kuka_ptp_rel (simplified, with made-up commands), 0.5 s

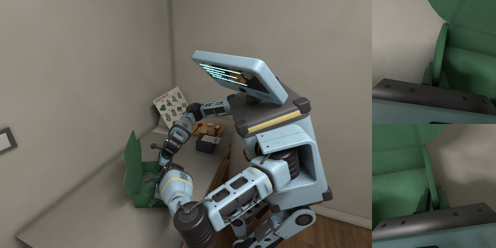R joints 98 24 -96 98 39 -80 73, 567 -96 27, 54 -10 -84, 12 -98 19, 20. L joints 95 36 -93 110 37 -79 87, 538 151 27, 53 6 -84, 11 -99 0, 9. Torso joints 423. Base. Camera 304 798 754, 9 -89 -44, -100 -9 -2

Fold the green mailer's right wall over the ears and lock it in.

R: PTP_REL {A1 -0.14, A2 0.29, A3 -0.04, A4 0.34, A5 -0.41, A6 0.52, A7 0.05}
R: GRIP(27.7)
L: PTP_REL {A1 0.01, A2 0.01, A3 0.01, A4 0.10, A5 -0.03, A6 -0.08, A7 0.05}
L: GRIP(0.0)
